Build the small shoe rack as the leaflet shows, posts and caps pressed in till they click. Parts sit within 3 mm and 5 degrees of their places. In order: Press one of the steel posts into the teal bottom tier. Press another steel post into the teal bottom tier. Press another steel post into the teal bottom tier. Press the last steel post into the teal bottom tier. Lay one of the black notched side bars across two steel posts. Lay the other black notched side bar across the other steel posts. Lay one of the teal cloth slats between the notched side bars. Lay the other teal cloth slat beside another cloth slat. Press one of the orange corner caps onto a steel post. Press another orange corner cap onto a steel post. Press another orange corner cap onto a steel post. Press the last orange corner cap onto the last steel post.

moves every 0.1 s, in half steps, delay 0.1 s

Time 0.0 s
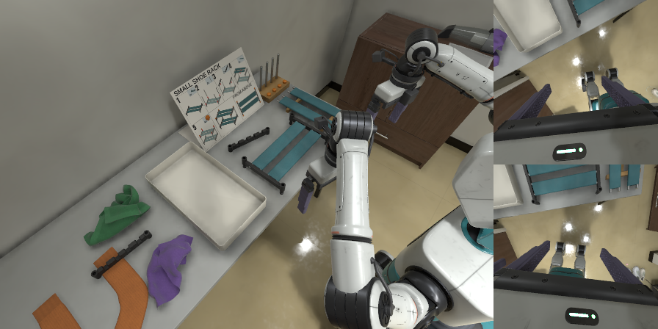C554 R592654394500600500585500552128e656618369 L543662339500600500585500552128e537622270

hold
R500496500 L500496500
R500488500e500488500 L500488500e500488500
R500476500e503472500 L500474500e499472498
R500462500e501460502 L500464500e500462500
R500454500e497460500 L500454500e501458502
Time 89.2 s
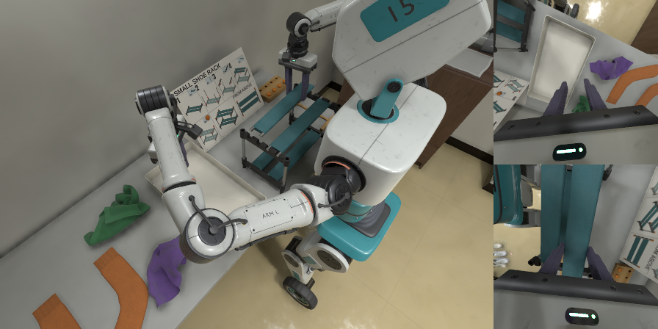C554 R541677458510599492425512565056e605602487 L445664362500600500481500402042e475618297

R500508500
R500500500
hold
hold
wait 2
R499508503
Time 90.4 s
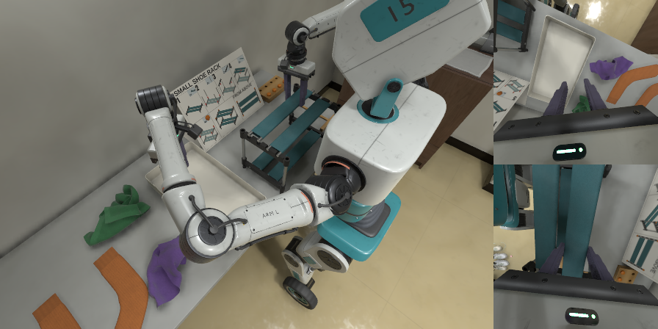C554 R541683458509599492426512566056e604604488 L445664362500600500481500402042e475618297

hold
R500502500
hold
hold
R499502498
R499504498500500500513
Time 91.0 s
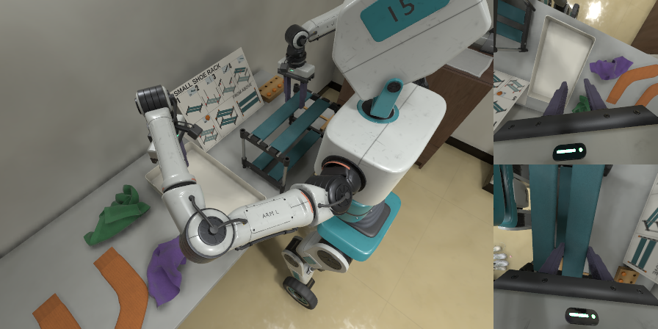C554 R541686458509599492426512566056e604605488 L445664362500600500481500402042e475618297

hold
hold
R500500500
R500496500
R500474500
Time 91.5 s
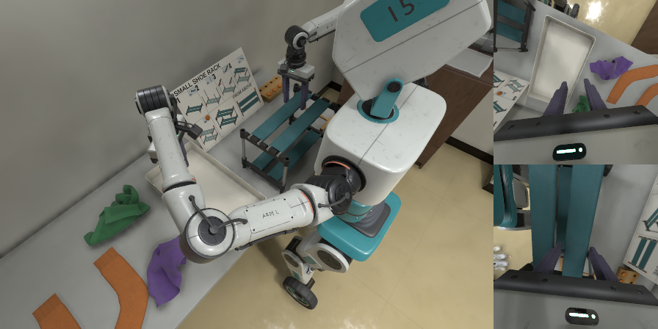C554 R540686458509599492426512566069e604605488 L445664362500600500481500402042e475618297

R499452503
R490448517500506504500
R479460534499512507500
R466486561498518512500
R455510581498526516500
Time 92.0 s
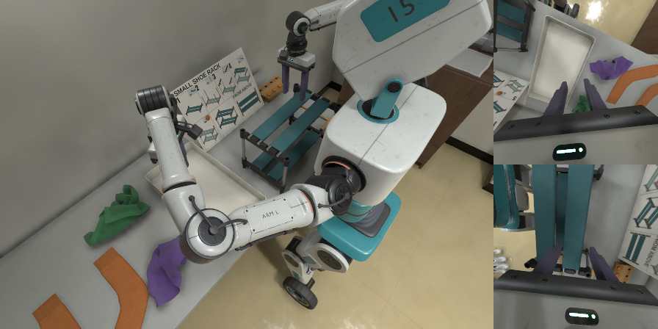C554 R538676462506599491429511569069e606603488 L445664362500600500481500402042e475618297

R452522589497528519500
R454526590497528519467
R462534589499530518500e514526514
R472542585499530518500e520524513
R479548582497530520500e526534517
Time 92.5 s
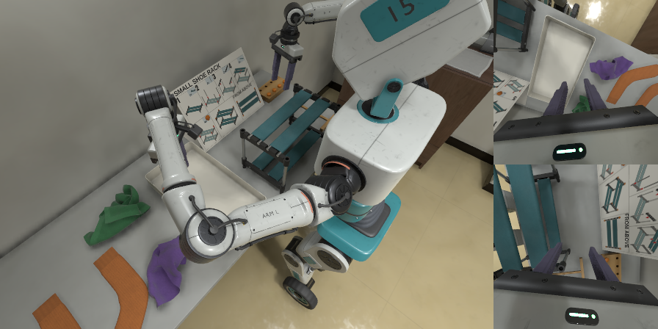C554 R526682485488599489448503585069e610610492 L445664362500600500481500402042e475618297

R488554582497530520500
R498562581497530519500
R503566576499530518500
R507568575499530518500
R508570574497528519500
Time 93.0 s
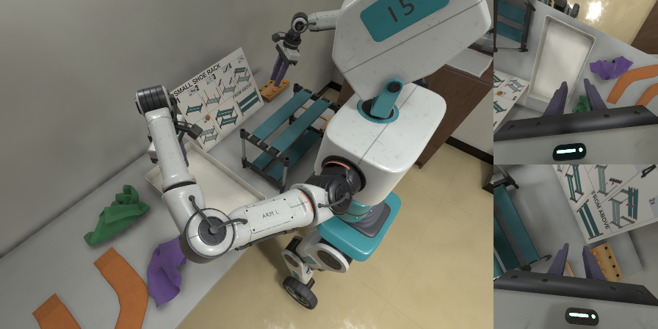C554 R524698508468594492475499597036e618621497 L445664362500600500481500402042e475618297

R510570574497528519500
R511566569499528518500
R508552557500522515500
R505536539500516511500
R502518521
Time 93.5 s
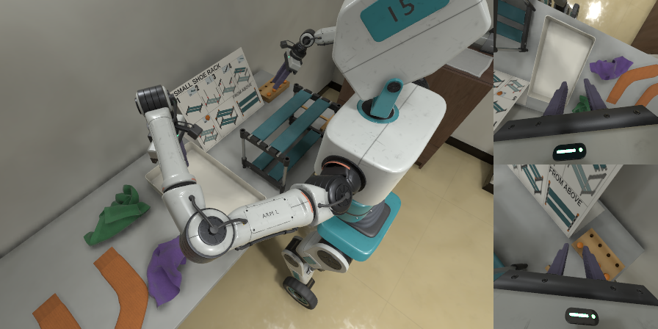C554 R526716527452588500500500600036e625633499 L445664362500600500481500402042e475618297

hold
hold
hold
hold
R491516499
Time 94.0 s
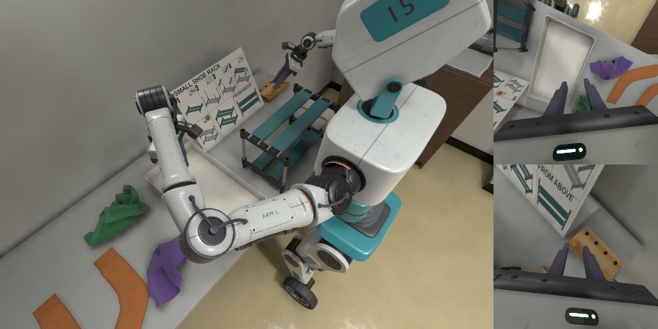C554 R526718529450586502503500600036e625635499 L445664362500600500481500402042e475618297

R480534499
R476544499
R477542501
R480536499
R485528500500500500464
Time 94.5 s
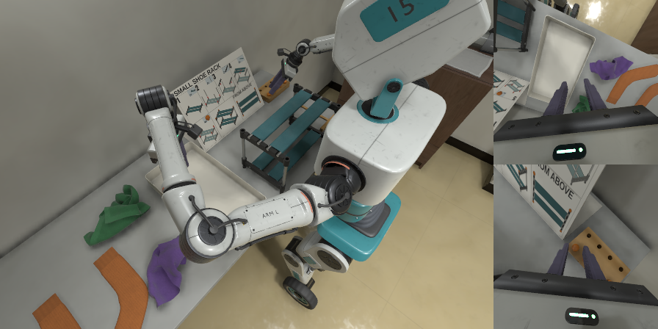C554 R522727529450587501503500600036e618639499 L445664362500600500481500402042e475618297

R491516499
R496506501
hold
hold
hold
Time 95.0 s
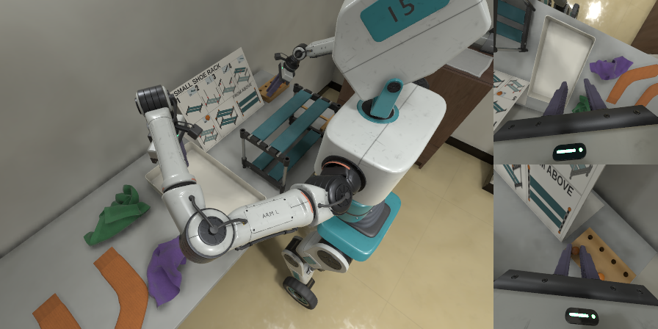C554 R519731529450587501503500600020e615641499 L445664362500600500481500402042e475618297

R500500500
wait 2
R499476498
R498450494500498500500
R494440474500492500500
R486442450500484500500
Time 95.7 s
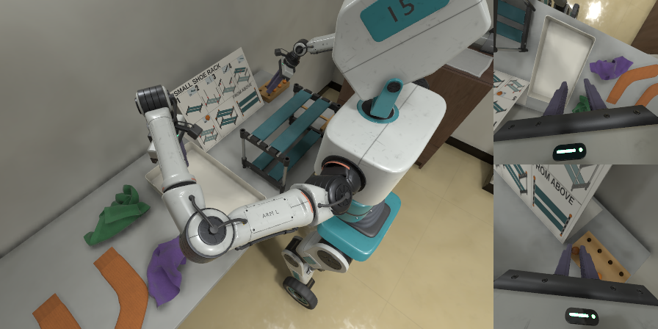C554 R519724528450586501502500600020e616638499 L445664362500600500481500402042e475618297

R477446427500476500500e497464497
R474452414499472498500e492472497
R473456407499470498500e488478496
R473458407500470500500
R473456407498470501500
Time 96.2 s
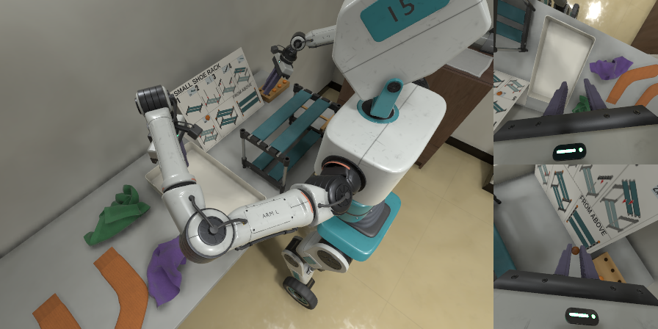C554 R513710506452587489478500598020e616630498 L445664362500600500481500402042e475618297

R472454408498470501500
R473456407500470500500
R473456407500470500500
R473456407498470501500
R473456407498470501500
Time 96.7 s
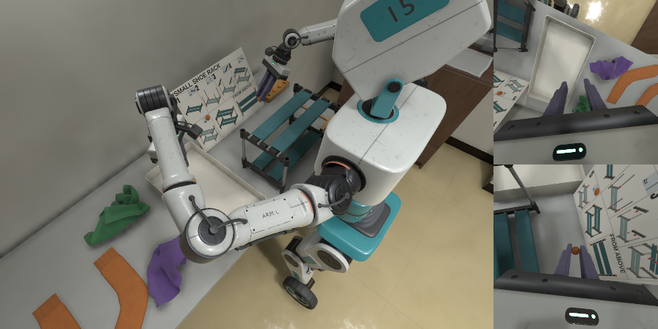C554 R505697480456587476451499587020e609625497 L445664362500600500481500402042e475618297

R474456409500470500500
R474456409500470500500
R474456409500472500500
R474456409500472500500
R474456409498470501500
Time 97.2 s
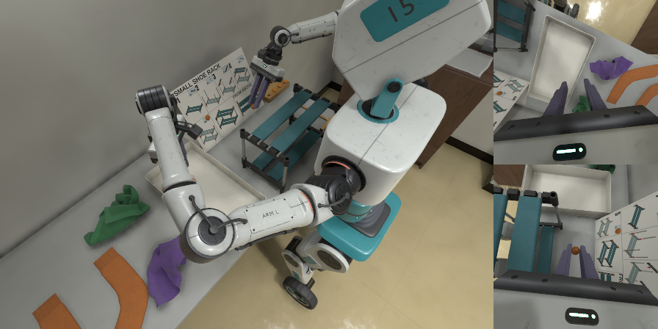C554 R498685455465587465428499570020e597620493 L445664362500600500481500402042e475618297

R476456408498470501500
R477456410500470500500
R475456411500470500500
R476460415500472500500
R480470424498476501500
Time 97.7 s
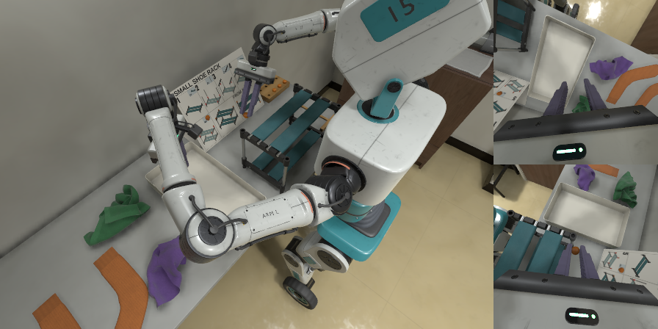C554 R491673429477587456411500546020e580616483 L445664362500600500481500402042e475618297

R486494450498484501500
R492516475500492500500
R497518493
R499510498
hold
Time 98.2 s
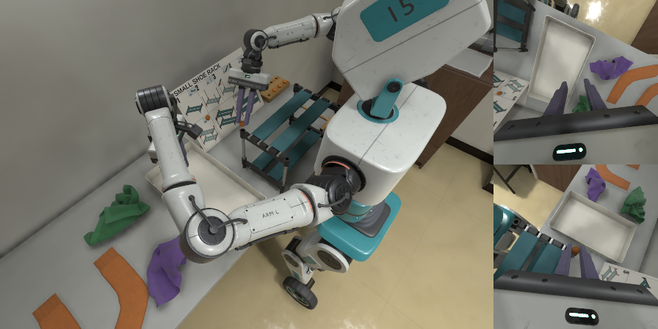C554 R488673420482587454407500536020e571616477 L445664362500600500480500402042e475618297

hold
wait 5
R500514500
R501528502498500501500
R499530503
R498526501
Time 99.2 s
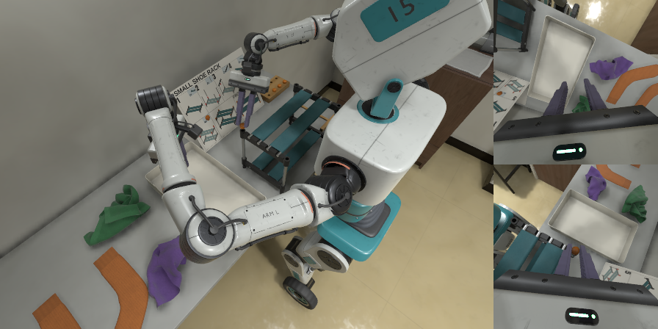C554 R488676420482587453407500536020e571618478 L445664362500600500481500402042e475618297

R500524500
R500524500
R501524502
R501532502
R500532500
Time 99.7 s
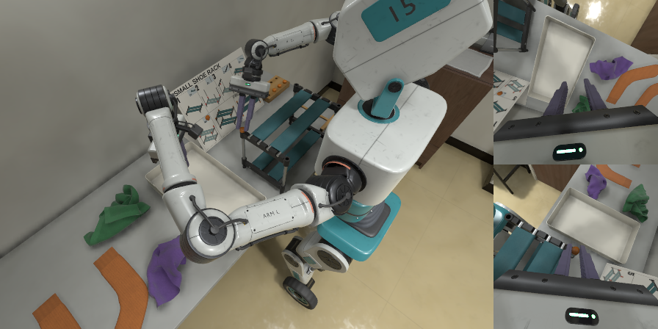C554 R488680420480586452407499537020e571621479 L446663362500600500480500402042e475618297

hold
hold
R500516500
R500502500505498496516
R500498500
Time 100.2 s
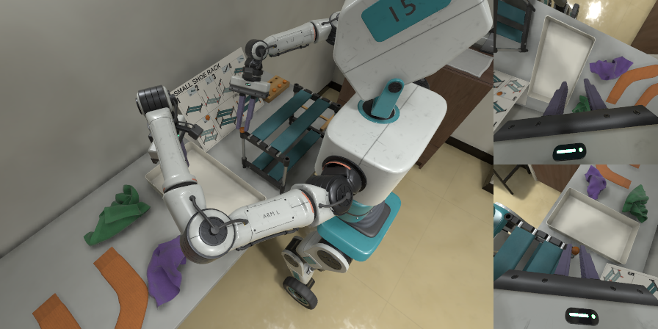C554 R488680420481586452407500536020e571621479 L445664362500600500481500402042e475618297

R500498500502500499500
hold
hold
hold
R501496502
R501474502
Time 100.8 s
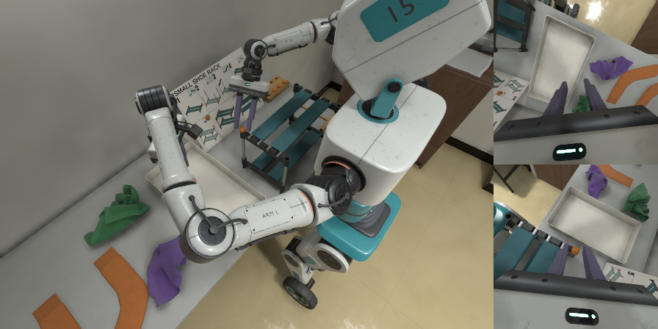C554 R488680420482586453407500536036e571620478 L445664362500600500481500402042e475618297

R503454507500502500500e509472496
R511466528500508500500
R521490552500514500500
R528514575500518500500
R534530590500522500500
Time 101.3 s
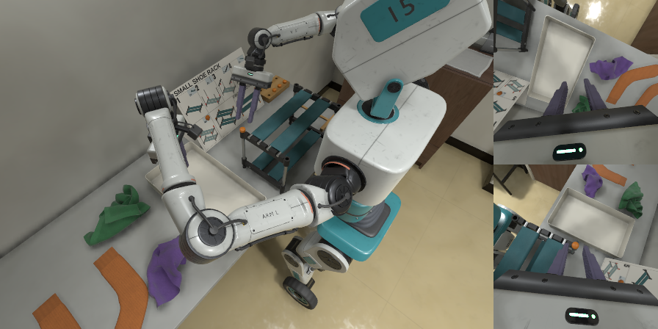C554 R491673426479587455409500542036e576616481 L445664362500600500481500402042e475618297

R536538593499524498500
R536540595499524498500
R538540595500524500500
R536538595500524500500
R536538593500524500500
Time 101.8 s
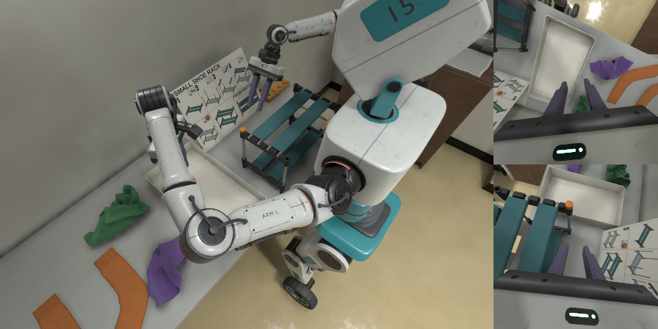C554 R501683452469586460421500561036e595620492 L445664362500600500481500402042e475618297

R536540593502524499500
R536538595502524499500
R536538595500524500500
R536538595500524500500
R536538595499524498500
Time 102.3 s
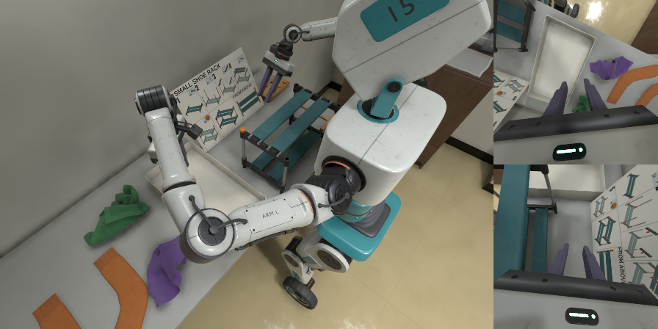C554 R511694479460586468437500578036e612626497 L445664362500600500481500402042e475618297

R536538595500524500500
R537538597502524499500e538514502
R539538596502524499500e529512501
R536538595502524499500
R536540595500526500500
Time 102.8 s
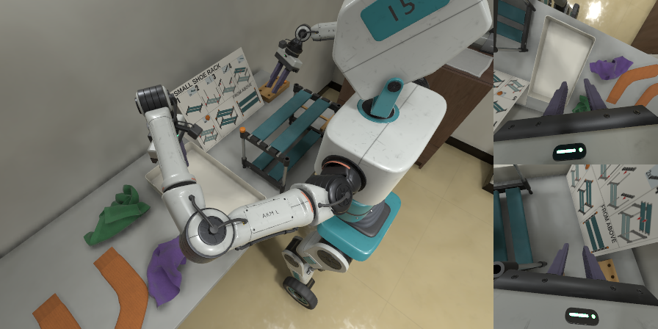C554 R521704505454586478457500590036e623632499 L445664362500600500480500402042e475618297

R538538595500526500500 L500500500
R538538595502524499500
R535536592502522499500
R528530575500518500500
R521520552500514500500
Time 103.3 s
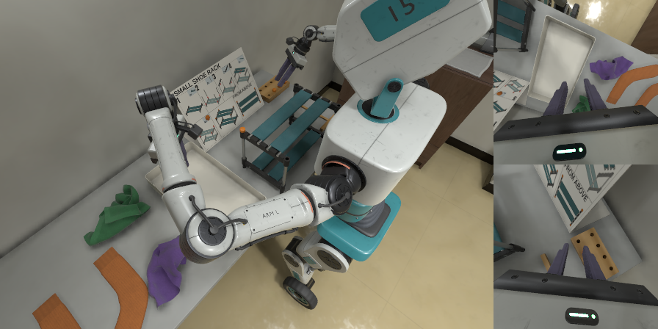C554 R532715532451586489479500598036e626638499 L445664362500600500481500402042e475618296

R510510526502508499500
hold
R500500500
hold
hold
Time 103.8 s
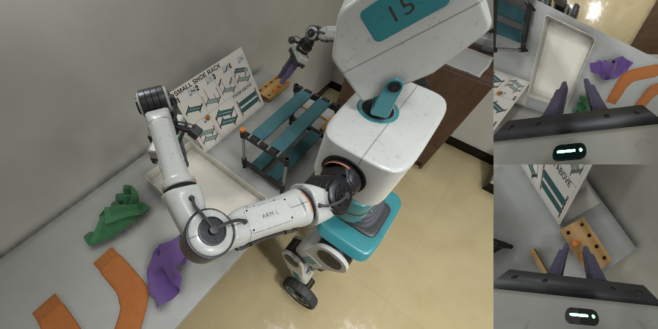C554 R534718539450587492485500599036e625640499 L445664362500600500481500402042e475618296

R489516500
R480534497
R474544495500502500500
R475544497
R480538497
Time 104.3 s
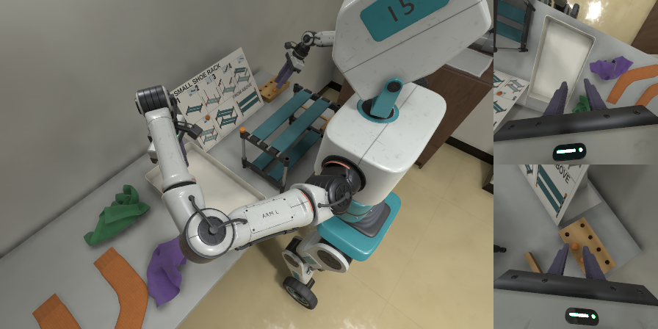C554 R530725538450587493486500599036e621643499 L445664362500600500481500402042e475618297

R484530498500500500464
R491516499
R496506500
R498502501
hold
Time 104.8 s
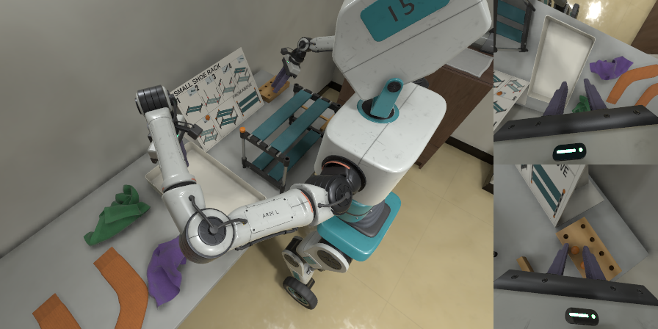C554 R527731538450587493486500599028e616646499 L445664362500600500481500402042e475618297

hold
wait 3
R500474500
R500448494500498500500
R500434472500490500500
R500432446500480500500e523456499
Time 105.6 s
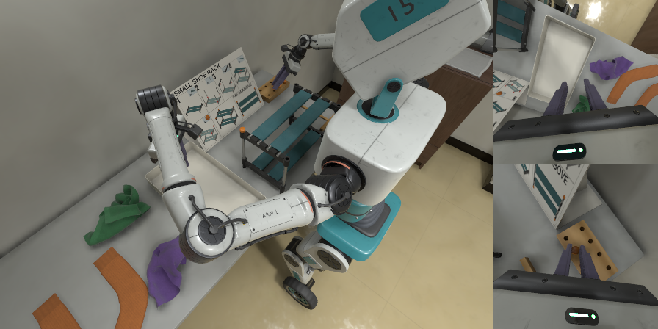C554 R527725537450586493486500599020e618643499 L445664362500600500481500402042e475618297

R499434427500470500500e523460499 Le502496499
R497436413499464498500
R497438408499464498500
R499440408498464501500
R499440408498464501500
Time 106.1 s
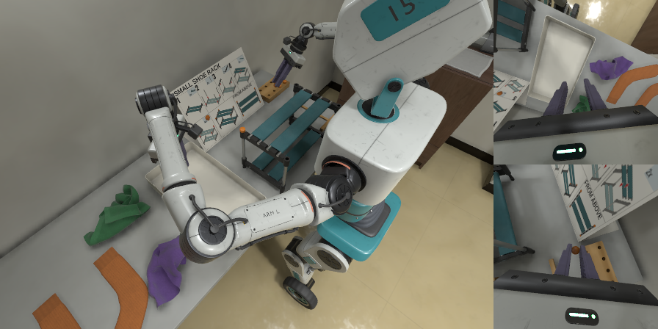C554 R526707517454587481459499591020e624634499 L445664362500600500480500402042e475617296

R499440408498462501500
R499438408497462499500
R499438408499464498500
R499440408500464500500
R500442409498464501500
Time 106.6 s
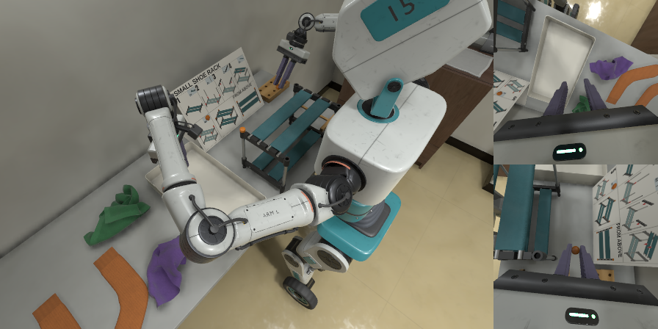C554 R526690491464587466430500572020e624628498 L445664362500600500481500402042e475617296

R500444409498464501500
R499448408499464498500
R500454405499464498500e462470492
R500462403498464501500e459474490
R501470400498464501500e457478489
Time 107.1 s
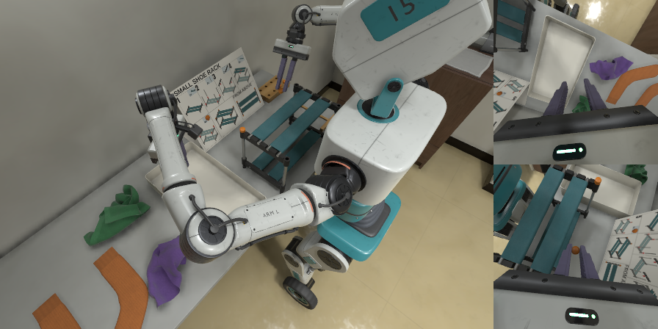C554 R527675466478587456410500544020e616620496 L445664362500600500481500402042e475617296

R500476399498464501500
R500482399500464500500
R501488396500464500500
R500494394498464501500
R500496394498464501500
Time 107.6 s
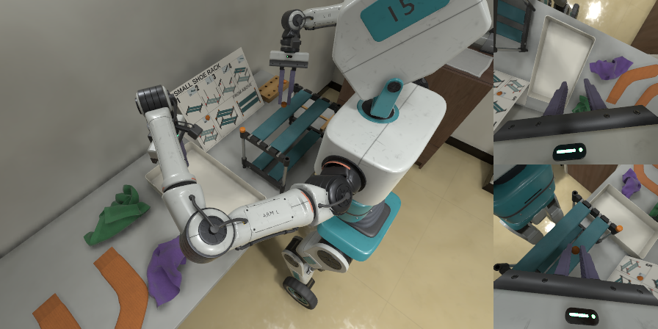C554 R527669437495587451400500510020e602615492 L445664362500600500481500402042e475617296

R500498394498464501500
R500498394500464500500
R499498395500464500500
R499498397498466501500
R501500400498468501500
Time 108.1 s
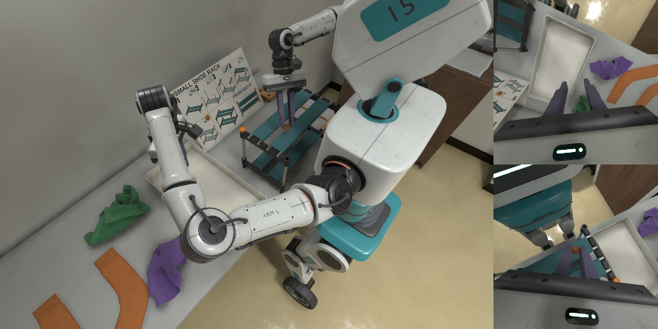C554 R527668408513587452403500474020e580612482 L445664362500600500481500402042e475617296

R500506409498470501500
R501518437498478501500
R500526468498490501500
R498522490
R499512498500500500500
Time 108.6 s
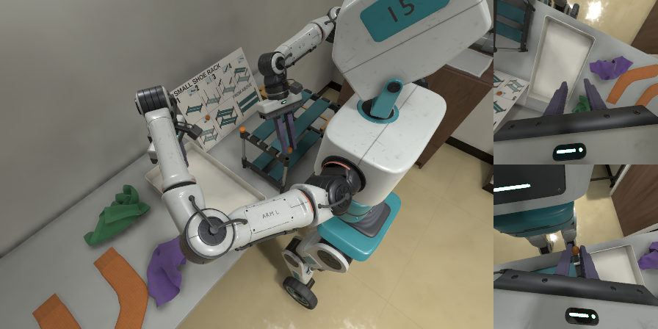C554 R527672387524587456412500452020e565613469 L445664362500600500481500402042e475617296

hold
hold
hold
R501500502
hold
hold
